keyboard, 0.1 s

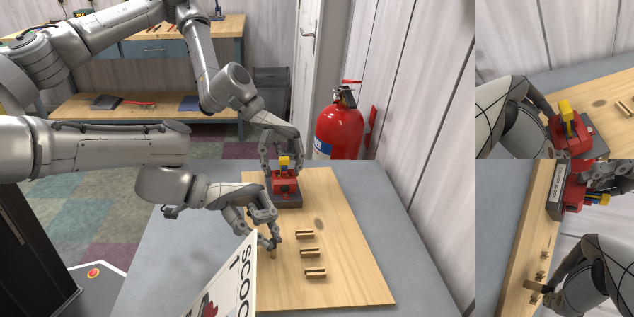R 43 451 377, 60 50 -63, 73 -2 69, 0, tips 17 39 134, 18 61 136, 7 48 68, -11 46 61. L 86 440 568, 1 91 -42, -100 0 -3, 29, tips 13 -18 134, 16 -80 135, 7 -47 75, -11 -43 67. Camera 507, -2 58 82, 100 4 0

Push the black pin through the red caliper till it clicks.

R> r1 L> x15 middle 0 0 -1 ring 0 -1 -2
